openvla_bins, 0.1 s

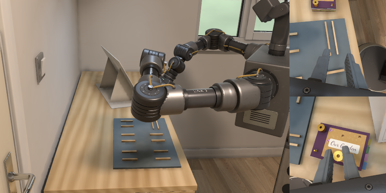R 57 7 1572, -55 84 6, -44 -35 83, 17. L 50 27 1307, 12 57 82, 97 13 -23, 28. Base. Camera 1483, 4 -93 -37

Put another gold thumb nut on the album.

130 133 122 128 125 127 31 128 128 128 128 128 128 64 128 128 128
